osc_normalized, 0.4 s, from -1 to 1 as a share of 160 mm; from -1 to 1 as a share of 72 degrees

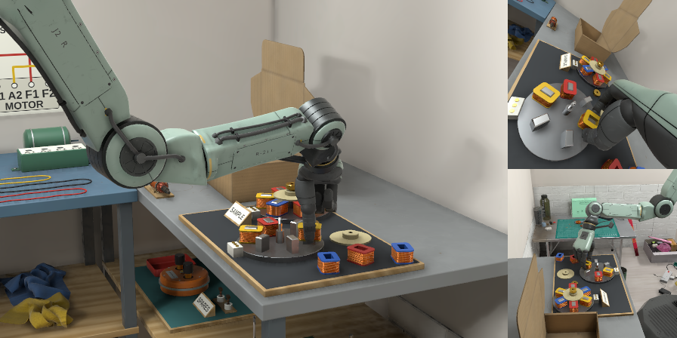R 677 -30 52, 0 0 -100, 76 65 1, 15, tips 20 33 148, 20 80 150, 8 54 76, -13 52 67. Camera -393 -1033 550, 66 71 -25, 73 -68 0

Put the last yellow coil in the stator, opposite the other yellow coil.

[-0.001, -0.001, -0.062, 0.000, 0.000, 0.000, 1.00, -0.004, -0.022, 0.004, -0.002, 0.025, 0.007, 0.000, 0.000, 0.000, 0.000, 0.000, 0.000]
